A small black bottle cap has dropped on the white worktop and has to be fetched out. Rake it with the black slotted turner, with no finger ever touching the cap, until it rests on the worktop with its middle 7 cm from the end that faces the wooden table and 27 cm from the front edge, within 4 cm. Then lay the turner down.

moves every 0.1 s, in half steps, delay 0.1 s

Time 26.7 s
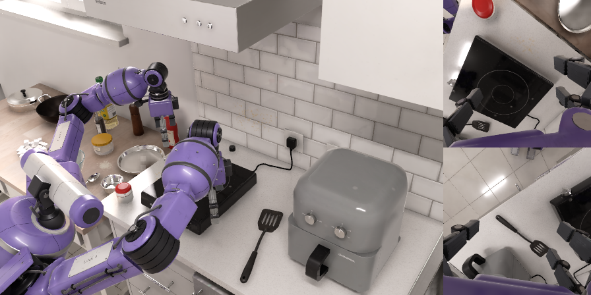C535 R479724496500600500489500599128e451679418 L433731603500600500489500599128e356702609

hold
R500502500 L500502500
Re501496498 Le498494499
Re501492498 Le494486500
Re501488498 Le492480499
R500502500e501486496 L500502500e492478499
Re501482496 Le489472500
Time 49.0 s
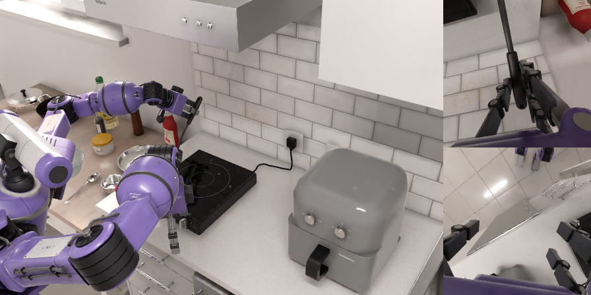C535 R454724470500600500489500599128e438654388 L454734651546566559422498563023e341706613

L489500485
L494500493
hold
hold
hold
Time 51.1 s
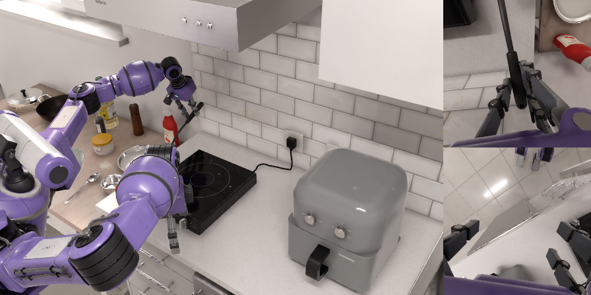C535 R454724471500600500489500599128e438654388 L454744667521594526416504554023e366696612

L549522447478496517500
L558520431481498516500
L564514420483500515500
L564508416487500512500
L565506414490500509500
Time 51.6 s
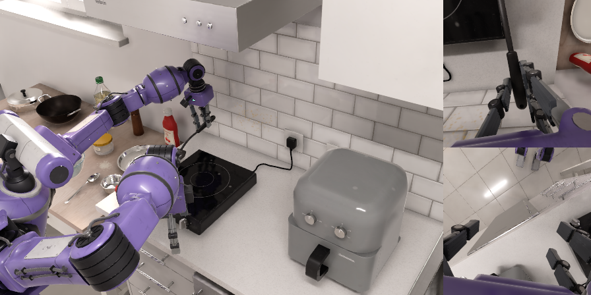C535 R454725471500600500489500599128e438654388 L468750652506600508415501552023e392705606

L563504413491502507500
L564504411491502505500
L564504411494502504500
L561504412496502505500
L559504412495502502500
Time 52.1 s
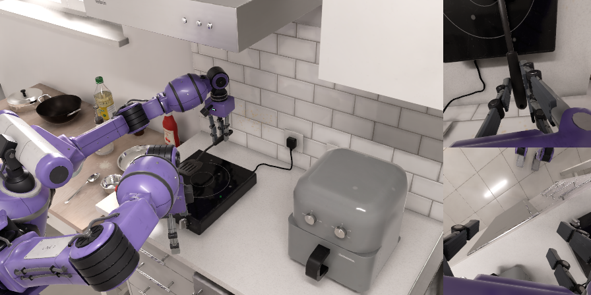C535 R454724471500600500489500599128e439654388 L485751628500600500415500553023e410707595

L559506412495502502500
L557508411497504503500
L558508409e545498453
L556512408500502500500e542500454
L554516409498502499500e542502448
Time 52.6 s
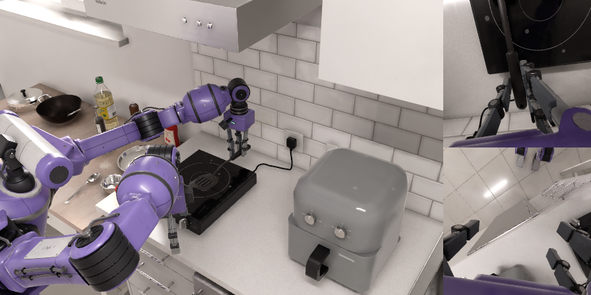C535 R454725471500600500489500599128e439654388 L502753603497600497417499555023e424708583

L552520409498502499500
L549526410501502498500
L546532411
L542536411501502498500
L535544413501502498500
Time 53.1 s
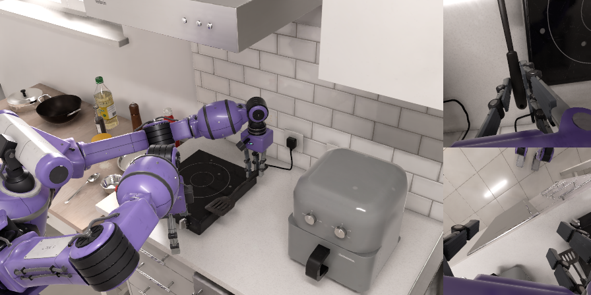C535 R454725470500600500489500599128e439654388 L516759578498600498417499556023e435709567

L529552417503502497500
L522558429
L514558443501500498500
L508552464
L504542480
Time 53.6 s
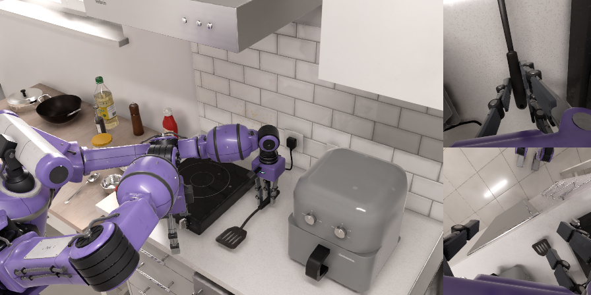C535 R454724470500600500489500599128e438654388 L523774557499600500418499557023e439717555

L501526492
L499514497
hold
L500502500
hold
